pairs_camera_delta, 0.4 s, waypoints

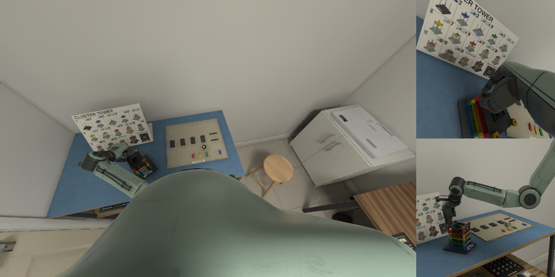R -510 116 851, -1 53 85, -1 -85 53, 3, tips 17 40 148, 22 71 150, 8 53 85, -13 48 75. Base. Camera 941, 0 -53 -85

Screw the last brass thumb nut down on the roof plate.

position x=-1 y=-1 z=-1 rotation rx=+0.0 ry=+18.2 rz=+28.2 grip=-3 thumb thumb_x=+5 thumb_y=+13 thumb_z=-4 index index_x=+2 index_y=-12 index_z=-4 middle middle_x=+0 middle_y=+0 middle_z=-7 ring ring_x=+0 ring_y=+1 ring_z=-5 | base forward=+0 left=+0 turn_left=+0.0
